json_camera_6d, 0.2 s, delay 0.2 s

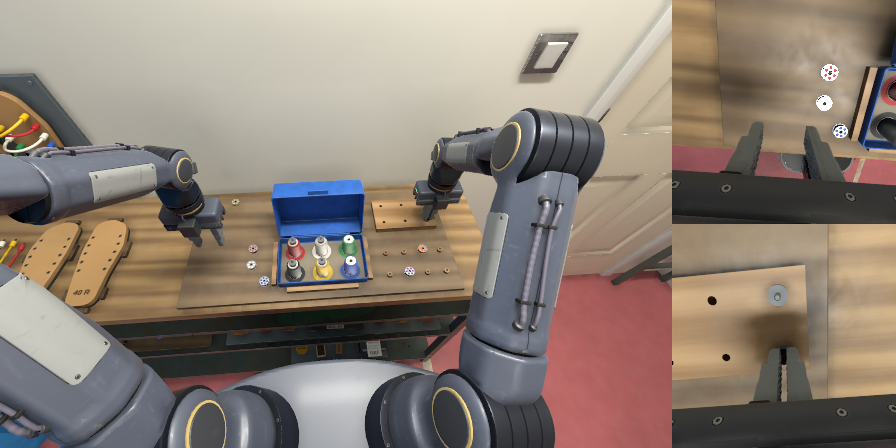R 262 -25 846, 0 59 80, 100 -5 4, 5. L -290 38 683, 0 60 80, 100 -5 4, 40. Base. Head -4 53. Camera 716, 0 -59 -80
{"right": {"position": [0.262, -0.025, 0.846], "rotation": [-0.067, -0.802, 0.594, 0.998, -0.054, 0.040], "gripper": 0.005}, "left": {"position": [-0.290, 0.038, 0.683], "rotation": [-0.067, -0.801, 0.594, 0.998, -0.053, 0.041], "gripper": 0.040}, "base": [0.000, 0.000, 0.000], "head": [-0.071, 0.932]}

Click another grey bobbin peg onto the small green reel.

{"right": {"position": [0.260, -0.035, 0.832], "rotation": [-0.066, -0.801, 0.594, 0.998, -0.053, 0.039], "gripper": 0.000}, "left": {"position": [-0.290, 0.037, 0.683], "rotation": [-0.067, -0.801, 0.594, 0.998, -0.053, 0.041], "gripper": 0.040}, "base": [0.000, 0.000, 0.000], "head": [-0.068, 0.930]}
